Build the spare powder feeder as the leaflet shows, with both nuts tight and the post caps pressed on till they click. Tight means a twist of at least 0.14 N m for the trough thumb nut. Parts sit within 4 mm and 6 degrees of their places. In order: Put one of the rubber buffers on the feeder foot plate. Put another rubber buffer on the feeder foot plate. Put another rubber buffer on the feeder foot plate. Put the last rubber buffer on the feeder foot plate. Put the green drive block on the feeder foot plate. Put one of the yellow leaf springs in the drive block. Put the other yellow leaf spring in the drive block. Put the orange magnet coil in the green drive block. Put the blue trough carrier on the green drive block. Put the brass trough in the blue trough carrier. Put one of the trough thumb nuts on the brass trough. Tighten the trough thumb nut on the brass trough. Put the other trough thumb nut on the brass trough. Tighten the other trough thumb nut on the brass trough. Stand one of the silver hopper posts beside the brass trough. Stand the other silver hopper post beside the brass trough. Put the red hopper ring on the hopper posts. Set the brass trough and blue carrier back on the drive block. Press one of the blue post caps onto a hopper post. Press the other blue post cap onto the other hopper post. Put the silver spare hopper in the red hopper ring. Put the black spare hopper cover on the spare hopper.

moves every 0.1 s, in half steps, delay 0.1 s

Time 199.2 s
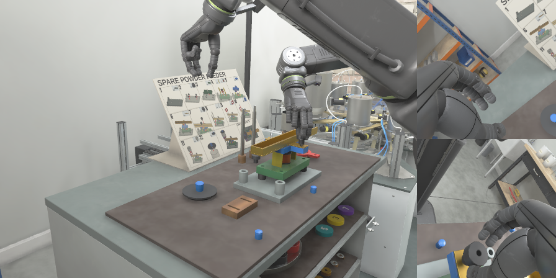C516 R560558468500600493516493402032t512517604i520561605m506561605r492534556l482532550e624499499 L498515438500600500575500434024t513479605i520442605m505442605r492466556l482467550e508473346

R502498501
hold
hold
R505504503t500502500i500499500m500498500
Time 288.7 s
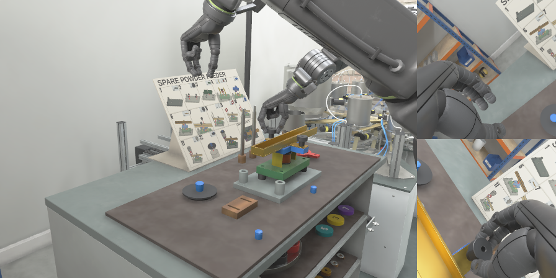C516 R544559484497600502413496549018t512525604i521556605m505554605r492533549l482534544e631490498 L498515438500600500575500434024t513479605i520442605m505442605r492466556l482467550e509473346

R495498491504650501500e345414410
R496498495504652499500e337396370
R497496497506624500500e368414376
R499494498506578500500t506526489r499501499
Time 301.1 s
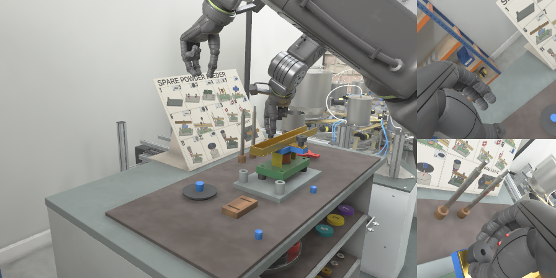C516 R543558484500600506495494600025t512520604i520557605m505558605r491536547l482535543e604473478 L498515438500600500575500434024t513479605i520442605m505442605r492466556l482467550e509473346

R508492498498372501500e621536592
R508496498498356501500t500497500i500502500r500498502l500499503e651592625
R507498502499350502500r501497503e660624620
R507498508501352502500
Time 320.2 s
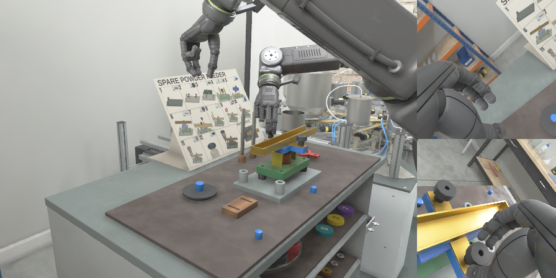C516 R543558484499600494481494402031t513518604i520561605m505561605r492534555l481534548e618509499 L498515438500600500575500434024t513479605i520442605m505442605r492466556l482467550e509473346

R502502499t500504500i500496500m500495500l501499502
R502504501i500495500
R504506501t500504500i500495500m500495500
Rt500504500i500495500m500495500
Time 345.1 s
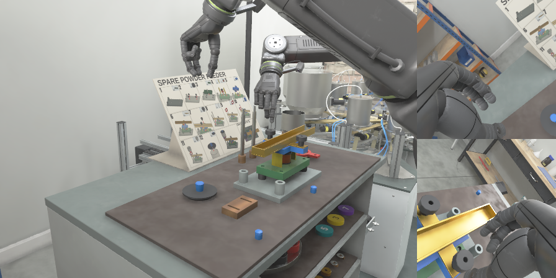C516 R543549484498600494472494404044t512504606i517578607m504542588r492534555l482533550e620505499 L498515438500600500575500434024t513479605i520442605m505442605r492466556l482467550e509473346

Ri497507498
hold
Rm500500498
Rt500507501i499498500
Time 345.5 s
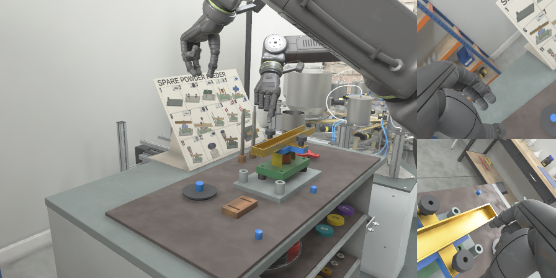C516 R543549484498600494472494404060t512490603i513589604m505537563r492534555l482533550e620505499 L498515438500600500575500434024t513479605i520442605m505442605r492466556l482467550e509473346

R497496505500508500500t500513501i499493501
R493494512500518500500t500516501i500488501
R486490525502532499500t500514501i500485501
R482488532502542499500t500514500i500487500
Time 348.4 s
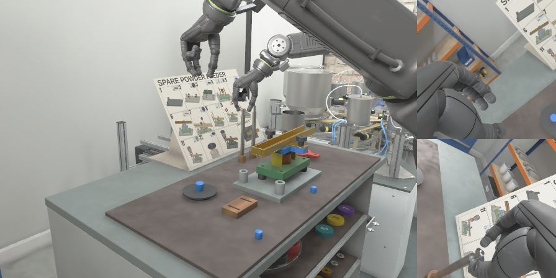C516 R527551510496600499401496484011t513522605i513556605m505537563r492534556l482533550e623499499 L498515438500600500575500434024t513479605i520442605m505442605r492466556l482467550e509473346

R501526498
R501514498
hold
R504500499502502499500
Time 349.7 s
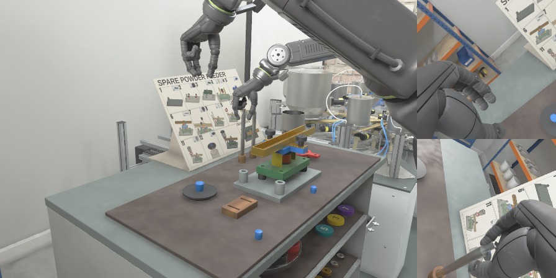C516 R527555510496600499401496485010t513523605i513555605m505537563r492534556l482533550e623499499 L498515438500600500575500434024t513479605i520442605m505442605r492466556l482467550e509473346

Rt500506500i501495500
Rt500505500i501495500
Rt500503499i501497499
Rt501507497i501493497m500500498r500500498l500500498
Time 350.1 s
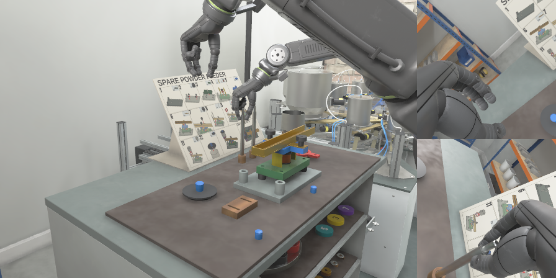C516 R526556510496600500401496485002t513529605i513550606m505537562r492534556l482533550e622499499 L498515438500600500575500434024t513479605i520442605m505442605r492466556l482467550e509473346

Rt501509496i501491496m500500497
Rr500500497l501500498
Rt501510497i501491497m500500497l501501498
Rr500500498
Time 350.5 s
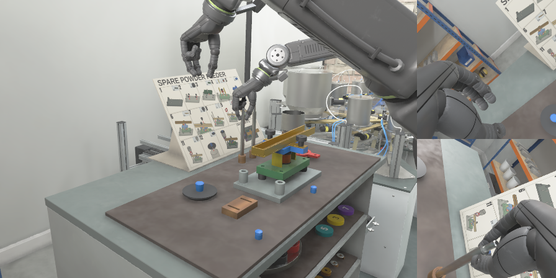C516 R526556510496600500401496485001t513529604i513549605m505537559r492534553l482533548e622499499 L498515438500600500575500434024t513479605i520442605m505442605r492466556l482467550e509473346

R501492498m500500497r500500498l500500498
R501482498
R501466498m500500497r500500498l500500498
R503450497
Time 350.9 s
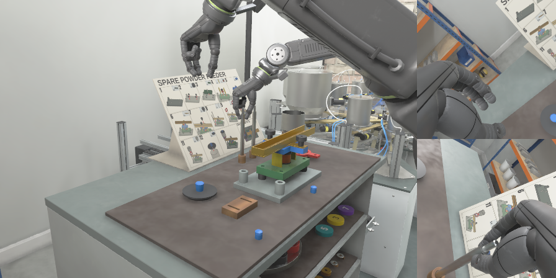C516 R526554510496600500401496485001t513530604i513549605m505537557r492534551l482533546e622499499 L498515438500600500575500434024t513479605i520442605m505442605r492466556l482467550e509473346

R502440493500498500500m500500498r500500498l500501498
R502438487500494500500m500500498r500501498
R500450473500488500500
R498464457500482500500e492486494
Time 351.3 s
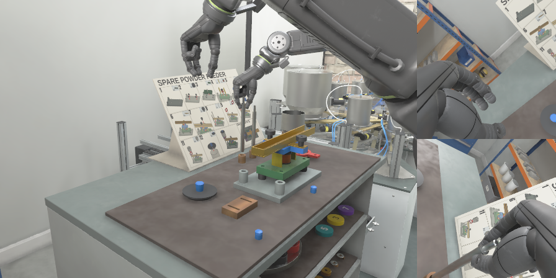C516 R526546509496600500402496483001t513530604i513549605m506537554r492534548l482534544e623496498 L498515438500600500575500434024t513479605i520442605m505442605r492466556l482467550e509473346

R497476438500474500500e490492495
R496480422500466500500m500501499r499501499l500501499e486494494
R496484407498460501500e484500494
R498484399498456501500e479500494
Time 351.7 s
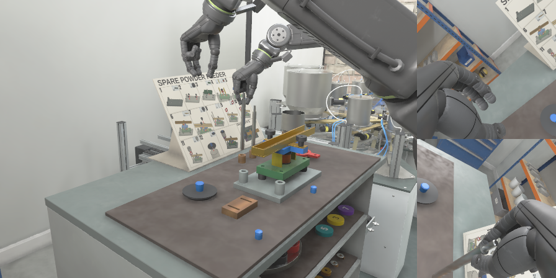C516 R526542499496600500405496469000t513533604i514546604m506538553r492535548l482535543e622494497 L498515438500600500575500434024t513479605i520442605m505442605r492466556l482467550e509473346

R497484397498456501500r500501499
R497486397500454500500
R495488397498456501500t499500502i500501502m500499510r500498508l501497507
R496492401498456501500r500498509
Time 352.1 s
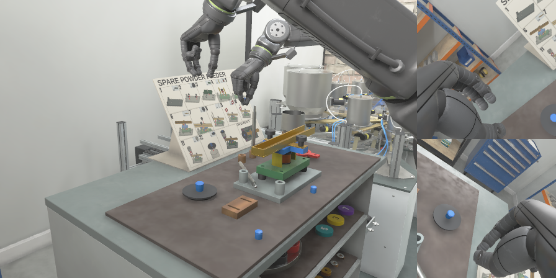C516 R524539480496600498418496443000t513535604i514545604m506537555r491535548l482534544e618494496 L498515438500600500575500434024t513479605i520442605m505442605r492466556l482467550e509473346

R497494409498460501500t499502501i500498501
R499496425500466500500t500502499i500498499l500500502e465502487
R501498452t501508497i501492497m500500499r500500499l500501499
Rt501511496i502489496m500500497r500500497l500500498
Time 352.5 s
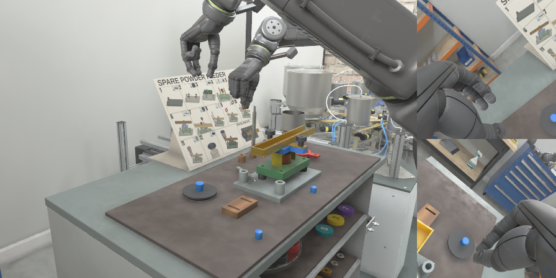C516 R524539468497600497430496429000t513535605i514545605m506537562r491534555l482533550e614494495 L498515438500600500575500434024t513479605i520442605m505442605r492466556l482467550e509473346

Rt501506499i501495499l501500498
Rm500500497r500500498l501500498
R502502499500502500500t501504498r500500498
R501516504503508495500t500500499i500499499m500500499r500500499
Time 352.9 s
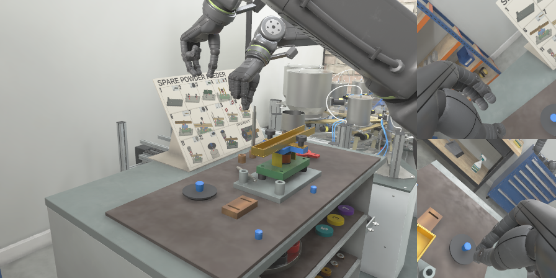C516 R524539467497600497431496428000t513536605i514545606m506537559r491534552l483533547e613494494 L498515438500600500575500434024t513479605i520442605m505442605r492466556l482467550e509473346

R498532507505516488500t500492500i499507500m500500502r500500502l500500501
R495554512506526479500t500487500i499512500m500500504r500500502
R494568514507534475500i499511500
R492580517509540472500r500500502l500500502e461498480
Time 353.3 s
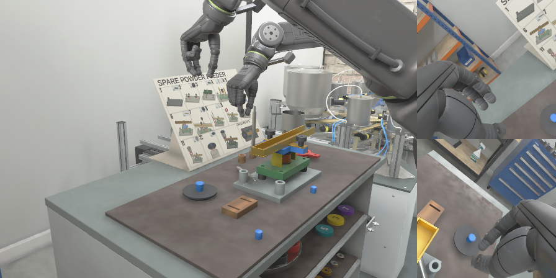C516 R523546468506600500423505436008t513525605i513554606m506537562r492534554l482533548e610494493 L498515438500600500575500434024t513479605i520442605m505442605r492466556l482467550e509473346

R493582519509542472500e458500479
R493584519510542470500e453504474
R491584519510542470500e448512471
R491584519510540470500e445516468
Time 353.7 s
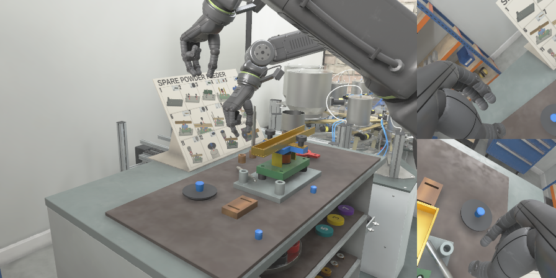C516 R522558471521598501413519454012t513522604i513556605m506537562r492533555l482533550e606494490 L498515438500600500575500434024t513479605i520442605m505442605r492466556l482467550e509473346

R491580519511538472500
R494574516508532479500
R497564511506524486500
R500542506504514493500
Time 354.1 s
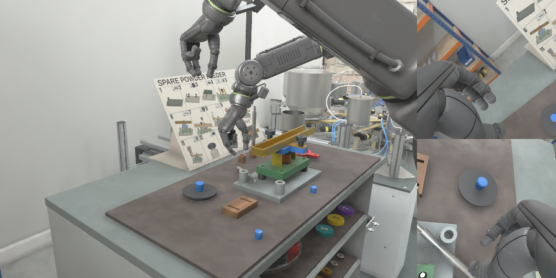C516 R521572475536593499410535475012t513522604i513556605m506537562r492534555l482533550e596498485 L498515438500600500575500434024t513479605i520442605m505442605r492466556l482467550e509473346

R502522501
hold
hold
hold
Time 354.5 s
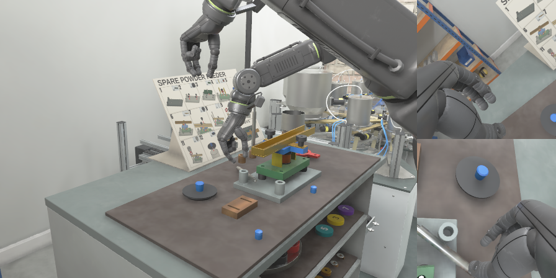C516 R521575475538593499410537478012t513522604i513556605m506537562r492534555l482533550e595499485 L498515438500600500575500434024t513479605i520442605m505442605r492466556l482467550e509473346

hold
R508512500
R512526499500498500500
R518540499
R520544498e503532512
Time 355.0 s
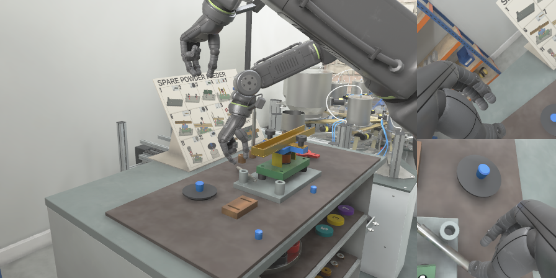C516 R522578475538593499410537477012t513522604i513556605m506537562r492534555l482533550e595501485 L498515438500600500575500434024t513479605i520442605m505442605r492466556l482467550e509473346

R518540499e505530511
R516532497
R514526498
R512520499
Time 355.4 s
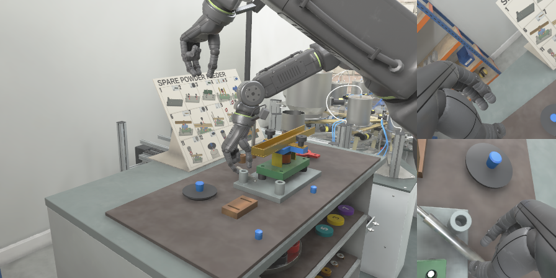C516 R524584475538592499410537477012t513522604i513556605m506537562r492534555l482533550e596504487 L498515438500600500575500434024t513479605i520442605m505442605r492466556l482467550e509473346

R508514500
R506506498
hold
hold
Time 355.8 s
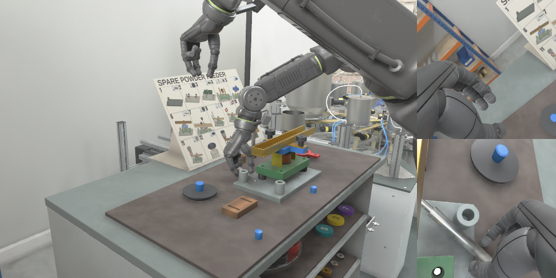C516 R525587475538593499410537477012t513522604i513556605m506537562r492534555l482533550e596505487 L498515438500600500575500434024t513479605i520442605m505442605r492466556l482467550e509473346

hold
Rt500506500i500496500
R502500499
Ri500495500
Rt500505500i500495500
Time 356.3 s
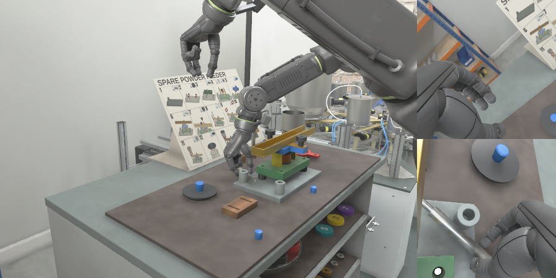C516 R525587475538593500410537477006t513527605i513553606m506537562r492534555l482533550e596505487 L498515438500600500575500434024t513479605i520442605m505442605r492466556l482467550e509473346

Rt500499500i500495500
Rt500499500i501495500
Rt500503499i500497499
Rt500509498i501493497m500500499r500500499l500500499
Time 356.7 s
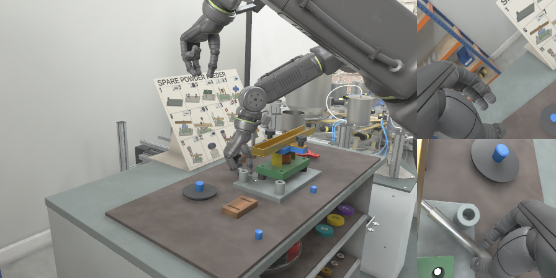C516 R525587475538593499410537477003t513527605i513549606m506537562r492534555l482533550e596505487 L498515438500600500575500434024t513479605i520442605m505442605r492466556l482467550e509473346

Rt501513496i502489495m500500497r500500497l500500498
Rt501513496i502488496l501500498
Ri502488496m500500497l501500498
Rm500500497r500500498l501500498
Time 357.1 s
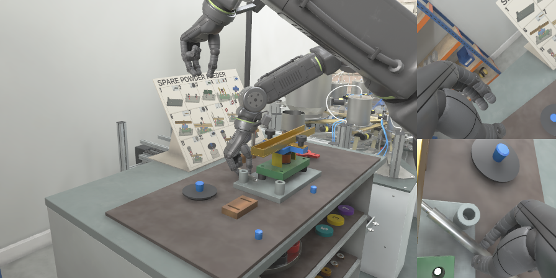C516 R525587475538593499410537477001t512530604i513549605m506537559r492533553l483533548e596505487 L498515438500600500575500434024t513479605i520442605m505442605r492466556l482467550e509473346

Rr500500498
Rm500500497r500500498l500500498
hold
Rm500500498r500500498l500500498
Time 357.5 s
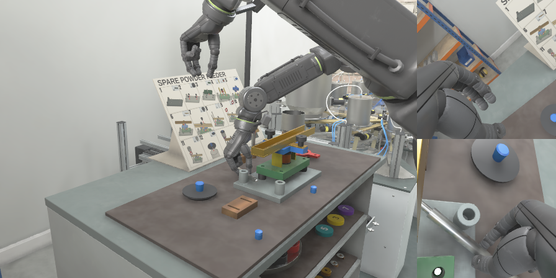C516 R525587475538593499410537477001t512530604i513548605m506537556r492533550l482533545e596505487 L498515438500600500575500434024t513479605i520442605m505442605r492466556l482467550e509473346

R502494501m500500498r500501498
R504490507
R503486518
R499486534m500501498r500501499l500501499
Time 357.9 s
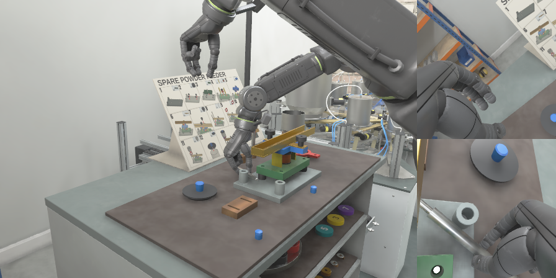C516 R525586476538593499410537477001t512530604i513548605m506537554r492534549l482533544e597505488 L498515438500600500575500434024t513479605i520442605m505442605r492466556l482467550e509473346

R496488545502500499500
R495490554
R491490555502502501500
R488490551504508505500t502512496r499501499l500501500
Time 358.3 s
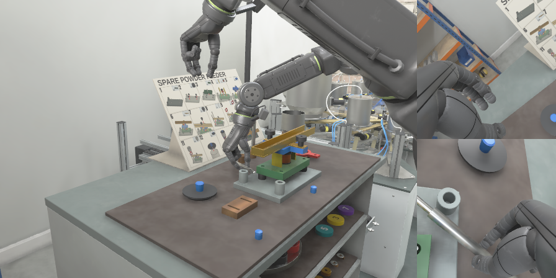C516 R524584484538592500410537477001t512530604i513548605m506538552r492535548l482534543e597507488 L498515438500600500575500434024t513479605i520442605m505442605r492466556l482467550e509473346

R483490542506518507500
R476492532507528510500
R473492520508534512500
R471494508508536514500
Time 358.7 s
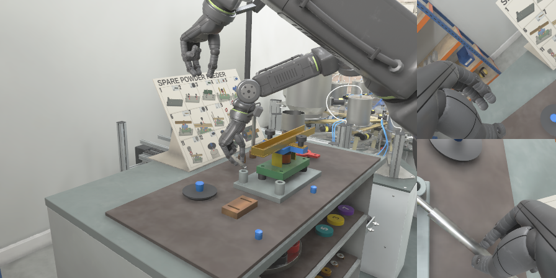C516 R520583490534594498406534490001t512530604i513549605m506538552r491536547l482535543e597508488 L498515438500600500575500434024t513479605i520442605m505442605r492466556l482467550e509473346

R473496502508538514500e496494495
R475498499509540516500e494494495
R475500499511542516500e496498495
R476500497511542518500e490496493
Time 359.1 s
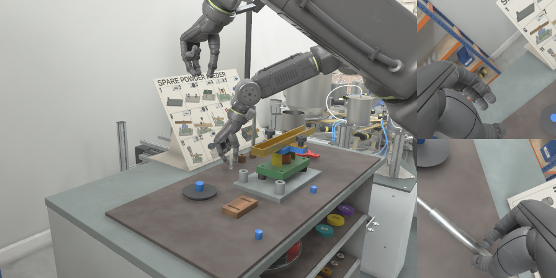C516 R515583490526597496404526513001t513530604i513549605m506538552r491536547l482535543e596506487 L498515438500600500575500434024t513479605i520442605m505442605r492466556l482467550e509473346

R476502495511544518500e491500492
R477504494513544517500e486498487
R479506494513544517500e484506488
R481508493515544516500e482512487
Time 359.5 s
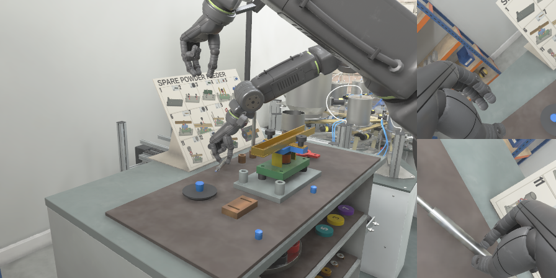C516 R511584490516599498409515538001t513530604i513549605m506538552r491536547l482535543e594506486 L498515438500600500575500434024t513479605i520442605m505442605r492466556l482467550e509473346

R481508493513542517500e480520487
R481510493513540517500e482528489
R486510494513534515500e482528489
R490514495512526513500e487530491
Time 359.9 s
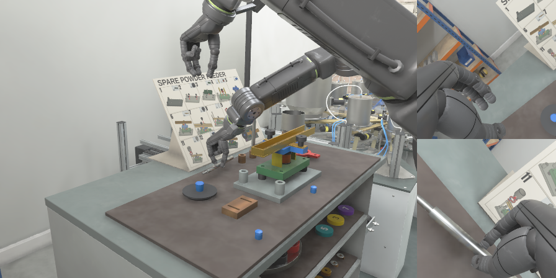C516 R507586489507600503419504558001t513530604i513549605m506538552r491536547l482535543e592509484 L498515438500600500575500434024t513479605i520442605m505442605r492466556l482467550e509473346

R495516497511518509500e492530494
R497518497509512508500e490532495
R499514498507508504500e497526497
hold
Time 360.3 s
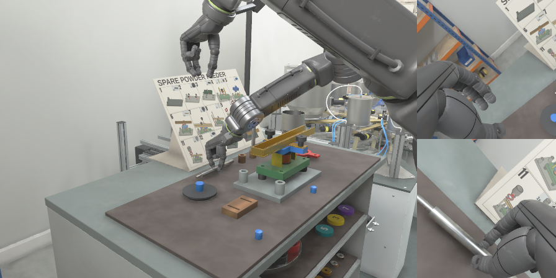C516 R506589489503600507424498565001t513530604i513548605m506538552r491536547l482535543e591512483 L498515438500600500575500434024t513479605i520442605m505442605r492466556l482467550e509473346

hold
hold
hold
Rt501506498i501494498
Rt500499500i500499500
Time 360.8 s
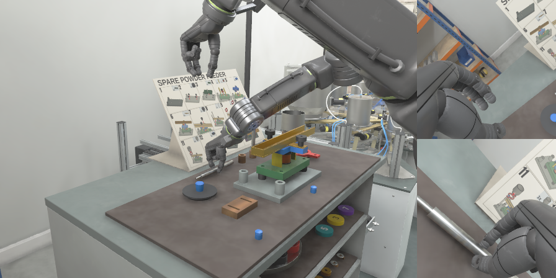C516 R506589489503600509425497566001t512530604i513549605m506538552r491536547l482535543e590514483 L498515438500600500575500434024t513479605i520442605m505442605r492466556l482467550e509473346

Ri500501500e503512503
Rt500498500i500501500
Rt500497500i500502499
Rt500496500i499503499
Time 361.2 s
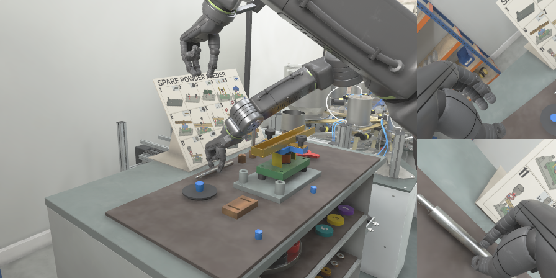C516 R506589489503600509425497566003t512529604i513550606m506538552r491536547l482535543e591515484 L498515438500600500575500434024t513479605i520442605m505442605r492466556l482467550e509473346

Rt500491501i499508500m500499504r500500502l500500501
Rt501489501m500500504r500499503l501498503
Rt501489501i500504500m500499504r500499506l501498504
Rt501490501m499499505l500499502
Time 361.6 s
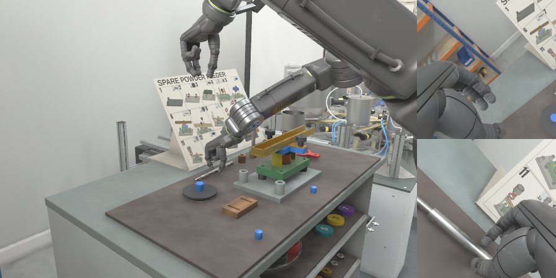C516 R506589489503600509425497566012t512524604i512558605m506538556r491535550l482534545e591515484 L498515438500600500575500434024t513479605i520442605m505442605r492466556l482467550e509473346

Rm499500504l500500501
Rt500493500r500500502l500500501
R504500499m500500502e504510501
Rm500500502l500500501e505512503
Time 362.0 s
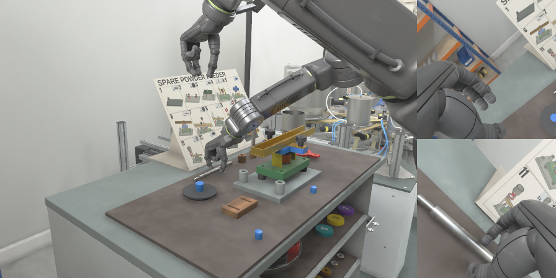C516 R506589489503600509425497566016t513520604i513558605m505537560r491535554l482533547e591515484 L498515438500600500575500434024t513479605i520442605m505442605r492466556l482467550e509473346

R498498492499500502500t501496501r500500501l500500501
R488494479497496503500t501498501l501500501
R477494463493494506500t501500501m500500501l501500501
R468494453493492506500t501502501r500499501l501500501
